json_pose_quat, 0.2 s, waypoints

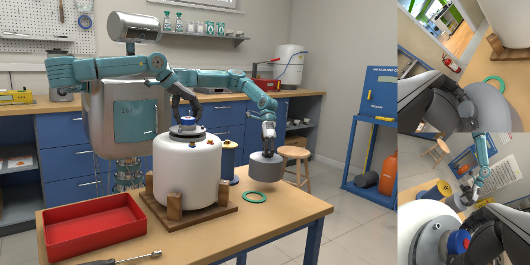R 474 76 1030, 26 1 -97, 0 100 1, 47, tips 15 15 124, 21 76 125, 4 77 125. L 506 448 855, 0 0 -100, -87 50 0, 31, tips 15 -21 124, 21 -67 125, 3 -67 125. Base. Camera 1331 -402 1243, -82 51 -26, 52 86 3
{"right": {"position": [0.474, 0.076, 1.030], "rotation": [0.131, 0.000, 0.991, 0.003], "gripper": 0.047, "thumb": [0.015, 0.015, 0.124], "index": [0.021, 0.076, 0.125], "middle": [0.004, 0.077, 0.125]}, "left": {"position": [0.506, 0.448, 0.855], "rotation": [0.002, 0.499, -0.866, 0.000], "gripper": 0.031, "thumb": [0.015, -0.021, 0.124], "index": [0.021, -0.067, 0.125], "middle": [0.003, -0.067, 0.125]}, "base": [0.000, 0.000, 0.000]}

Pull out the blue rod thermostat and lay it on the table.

{"right": {"position": [0.474, 0.075, 1.030], "gripper": 0.029, "thumb": [0.021, 0.071, 0.099], "index": [0.020, 0.040, 0.112], "middle": [0.004, 0.057, 0.118]}, "left": {"gripper": 0.016, "thumb": [0.021, -0.073, 0.096], "index": [0.020, -0.029, 0.106], "middle": [0.005, -0.046, 0.116]}}
